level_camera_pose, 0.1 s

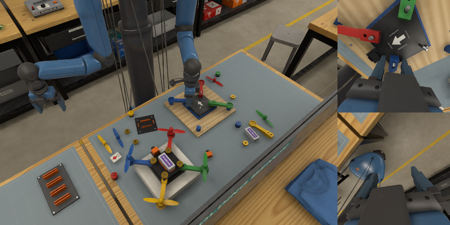R -543 810 666, 0 100 0, -99 0 -13, 94. L 103 871 769, 0 100 0, -12 0 -99, 44. Base. Camera 1720, 0 78 62, 100 0 0
R364703416500600500401500487094 L526718442500600500488500401044 B500500500

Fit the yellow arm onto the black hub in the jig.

L526717442500600500488500401044
